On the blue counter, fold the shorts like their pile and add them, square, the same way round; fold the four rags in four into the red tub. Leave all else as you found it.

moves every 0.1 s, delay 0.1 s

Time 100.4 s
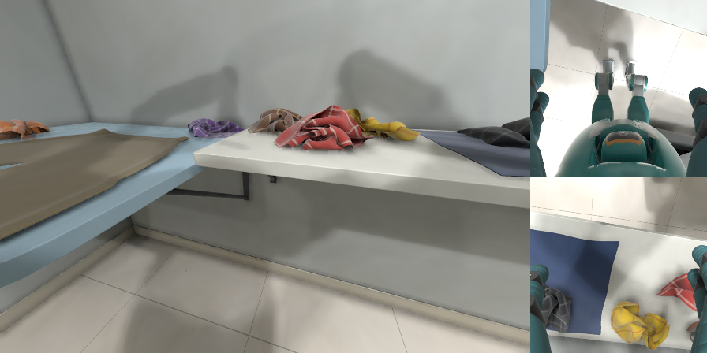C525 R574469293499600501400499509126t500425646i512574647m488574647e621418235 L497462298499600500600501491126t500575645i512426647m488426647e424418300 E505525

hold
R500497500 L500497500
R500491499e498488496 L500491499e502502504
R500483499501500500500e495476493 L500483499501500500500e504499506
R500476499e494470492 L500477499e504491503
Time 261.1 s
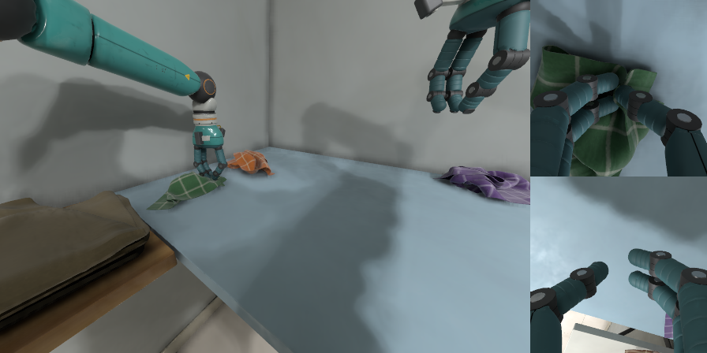C522 R570498320500600500519500598018t500482645i512517647m488517647e617459265 L462550373501600500593499464000t500505645i512492647m488493645e425472310 E510522

L499504499
hold
hold
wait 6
L500495499
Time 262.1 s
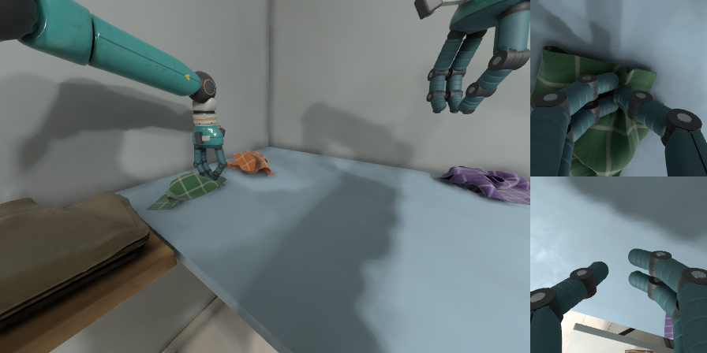C522 R570499320500600500519500598018t500482645i512517647m488517647e617459265 L462550373501600500593499464000t500505644i512492647m488493645e425472310 E510522

L501489498500498501500
L502479498500497501500
L502470498500497500500
L502466498500496500500
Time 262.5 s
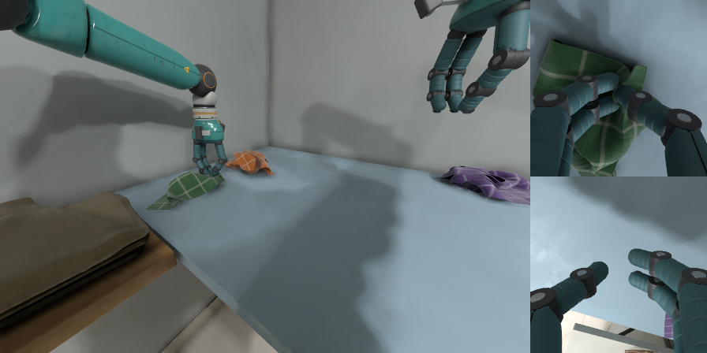C522 R570498320500600500519500598018t500482645i512517647m488517647e617459265 L462545372499600500594500466000t500505644i512492647m488494645e424469310 E510522

L503467497499496500500
L505468495499494500500
L507469494500491500500
L510470492500488500500
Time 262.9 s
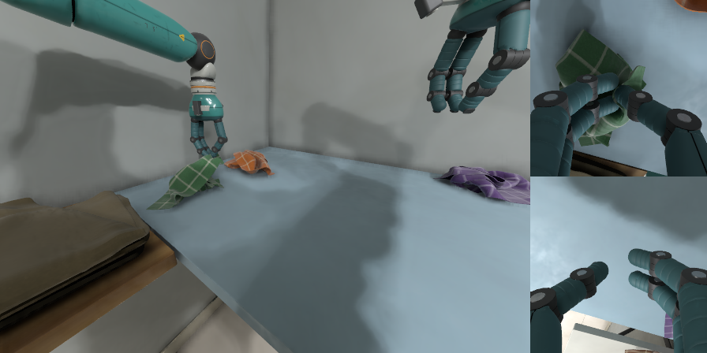C522 R570498320500600500519500598018t500482645i512517647m488517647e617459265 L463530371500600500596500473000t500505644i512492647m488494645e422461310 E510522

L511470490499486500500
L511470490499486500500
L511471490500487500500
L512471490500486500500
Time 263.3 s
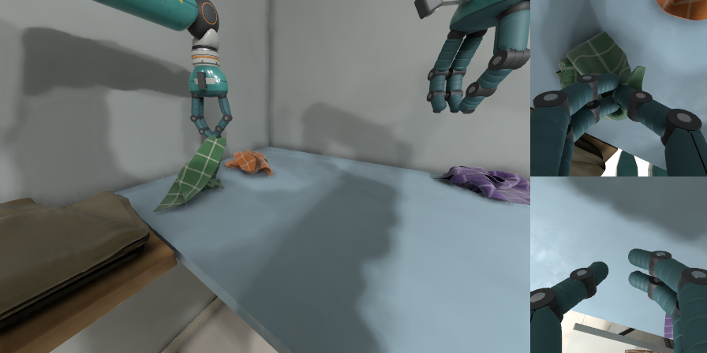C522 R570498320500600500520500598018t500482645i512517647m488517647e617459265 L468517367500600500600500493000t500505644i512492647m488494645e422454309 E510522

L512471490499486500500
L511471491499486500500
L511470491500486500500
L512470490500486500500
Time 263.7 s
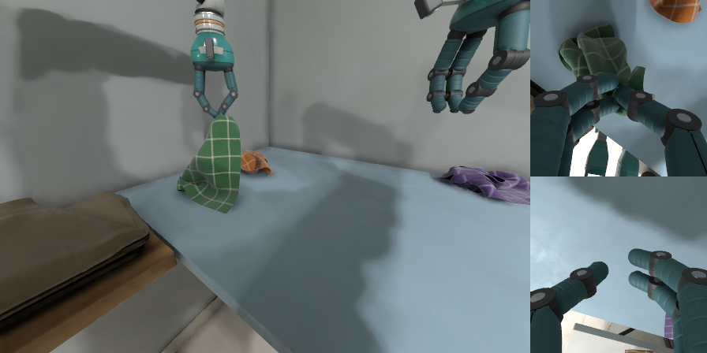C522 R570499320500600500519500598018t500482645i512517647m488517647e617459265 L474502362500600500598500517000t500505644i512492647m488494645e423446307 E510522

L511471490499486500500e508482497
L512472490499486500500
L513474489500485501500
L515478487500484500500
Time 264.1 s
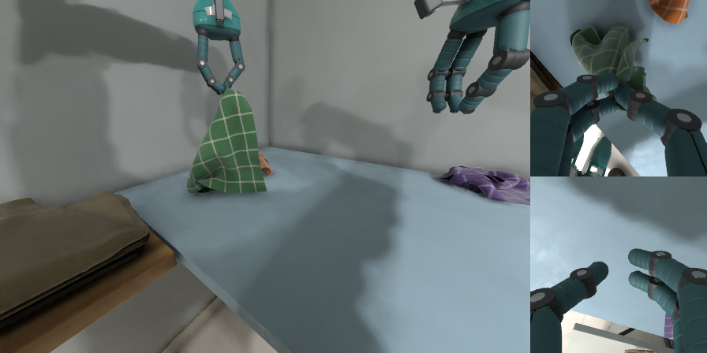C522 R570498320500600500519500598018t500482645i512517647m488517647e617459265 L478490358500600499593500536000t500505644i512492647m488494645e425440306 E510522

L516482486500483500500
L517483485499483500500
L518483484499482500500
L518484485500482500500
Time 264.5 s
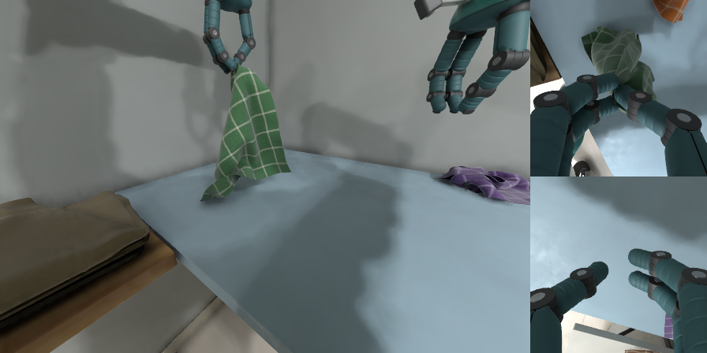C522 R570499320500600500519500598018t500482645i512517647m488517647e617459265 L485481352500600499581501559000t500505644i512492647m488494645e429435305 E510522

L518484485500482500500
L517483484500482500500
L517483484499483500500
L517484485499483500500
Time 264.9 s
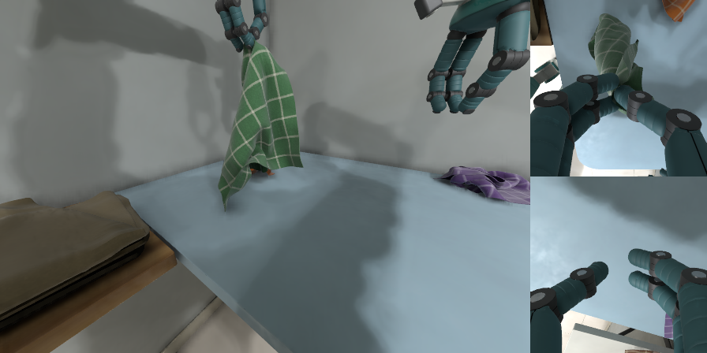C522 R570499320500600500519500598018t500482645i512517647m488517647e617459265 L493474345500600500562500579000t500505644i512492647m488494645e433430303 E510522

L517484485500482500500
L518484484500482500500i500524488
L517484485500483500500
L514487488500486500500
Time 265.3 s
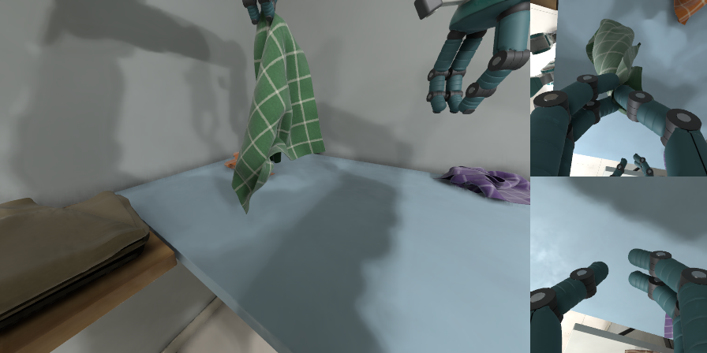C522 R570499320500600500519500598018t500482645i512517647m488517647e617459265 L501467338500600500539500592000t500505644i512492647m488494645e438425301 E510522

L509491492499490500500
L504495496499494500500
L501499499500498500500
L500500500
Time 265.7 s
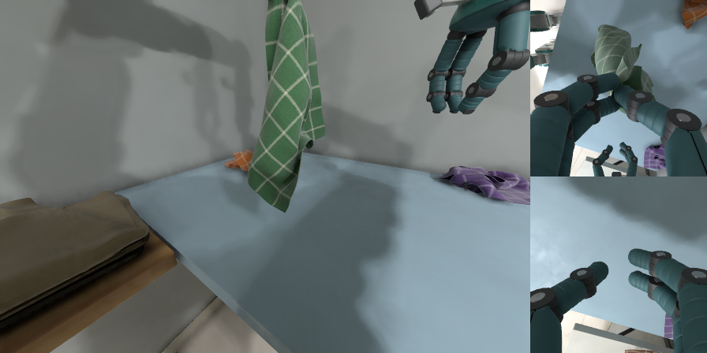C522 R570499320500600500519500598018t500482645i512517647m488517647e617459265 L505462334499600499523501597000t500505644i512492647m488495645e442422300 E510522

hold
hold
hold
hold
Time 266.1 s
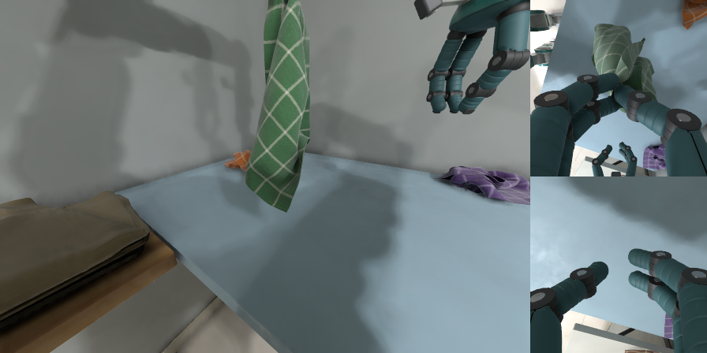C522 R570499320500600500519500598018t500482645i512517647m488517647e617459265 L505462334499600499523501597000t500505644i512492647m488495645e442422299 E510522

hold
hold
hold
hold
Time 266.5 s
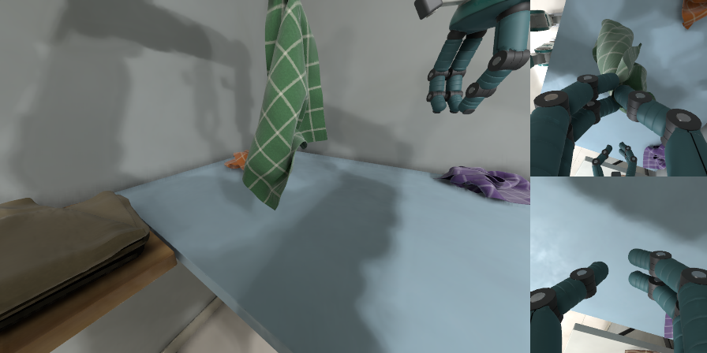C522 R570499320500600500519500598018t500482645i512517647m488517647e617459265 L505462334499600499523501597000t500505644i512492647m488495645e442422299 E510522

hold
hold
hold
hold
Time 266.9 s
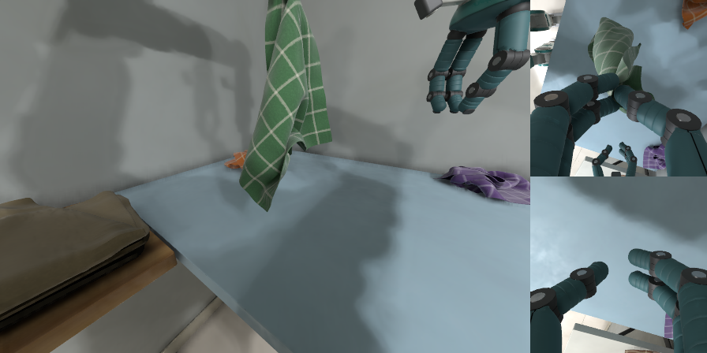C522 R570499320500600500519500598018t500482645i512517647m488517647e617459265 L505462334499600499523501597000t500505644i512492647m488495645e442422299 E510522

hold
hold
hold
hold
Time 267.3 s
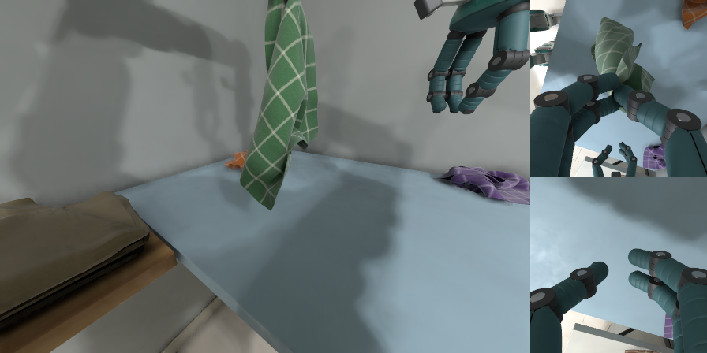C522 R570499320500600500519500598018t500482645i512517647m488517647e617459265 L505462334499600499523501597000t500505644i512492647m488495645e442422299 E510522

hold
hold
hold
hold
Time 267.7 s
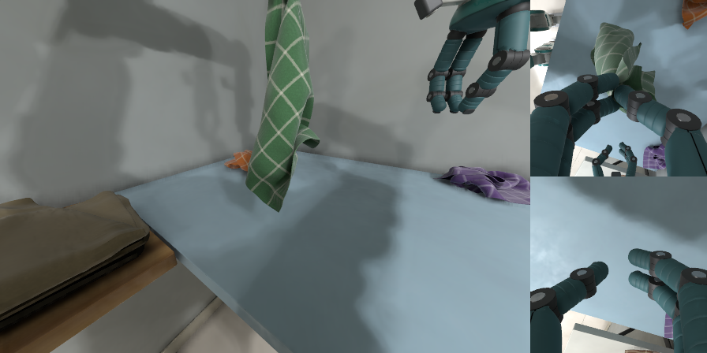C522 R570499320500600500519500598018t500482645i512517647m488517647e617459265 L505462334499600499523501597000t500505644i512492647m488495645e442422299 E510522

hold
hold
hold
hold
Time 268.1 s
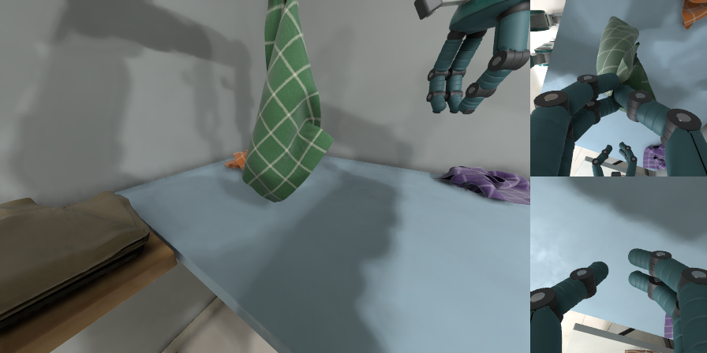C522 R570499320500600500519500598018t500482645i512517647m488517647e617459265 L505462334499600499523501597000t500505644i512492647m488495645e442422299 E510522

hold
hold
hold
hold
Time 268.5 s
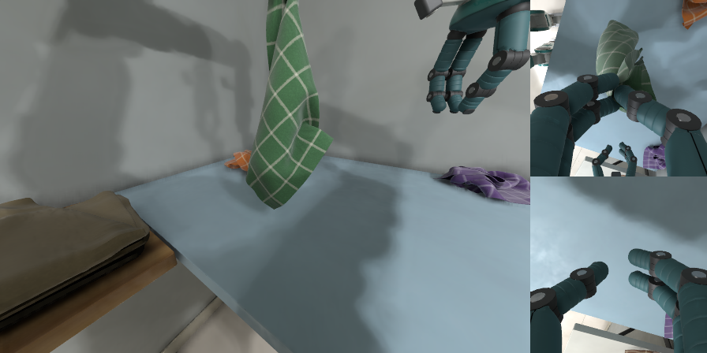C522 R570499320500600500519500598018t500482645i512517647m488517647e617459265 L505462334499600499523501597000t500505644i512492647m488495645e442422299 E510522

hold
hold
hold
hold
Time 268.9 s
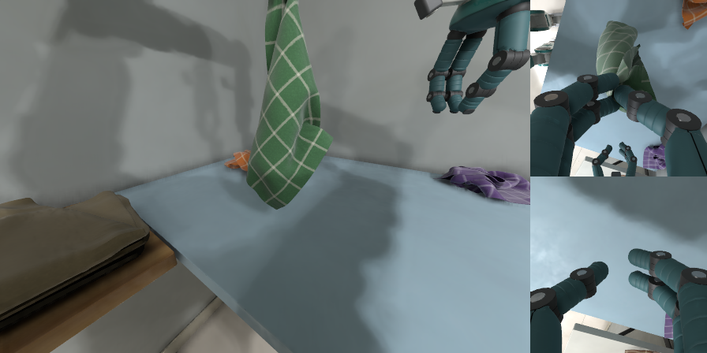C522 R570499320500600500519500598018t500482645i512517647m488517647e617459265 L505462334499600499523501597000t500505644i512492647m488495645e442422299 E510522

hold
hold
hold
hold
